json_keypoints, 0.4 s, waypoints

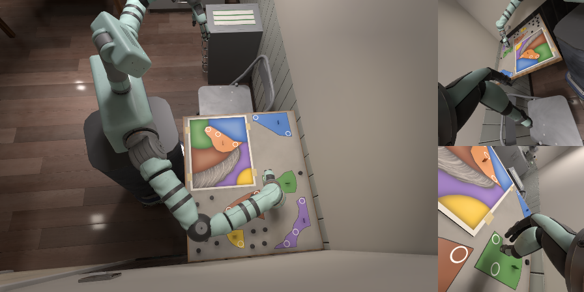R 494 -416 59, 19 -5 -98, 37 93 2, 17, tips 13 25 104, 18 54 106, 3 54 105. L 401 269 283, 0 0 -100, -27 96 0, 81, tips 13 10 103, 18 -89 104, 3 -90 105. Base. Camera 161 -578 1137, 16 33 -93, 94 -32 4
{"right": {"points": [471.2, -409.9, 176.5, 486.9, -433.4, 58.4, 500.5, -399.3, 59.2], "thumb": [12.8, 24.6, 104.4], "index": [18.0, 53.8, 105.9], "middle": [3.1, 54.1, 104.7]}, "left": {"points": [401.0, 269.2, 402.9, 387.1, 317.5, 282.9, 414.3, 220.6, 282.9], "thumb": [12.8, 10.3, 103.3], "index": [17.8, -89.0, 104.3], "middle": [3.4, -89.5, 105.2]}, "base": [0.0, 0.0, 0.000]}

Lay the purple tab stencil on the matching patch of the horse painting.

{"right": {"points": [516.1, -472.1, 174.2, 520.1, -507.7, 58.1, 550.4, -485.8, 58.5], "thumb": [12.7, 24.4, 104.4], "index": [18.0, 53.9, 105.8], "middle": [3.1, 54.2, 104.6]}, "left": {"points": [401.0, 270.4, 403.0, 387.4, 318.0, 282.6, 414.9, 221.2, 283.3]}, "base": [0.1, 0.2, 0.000]}
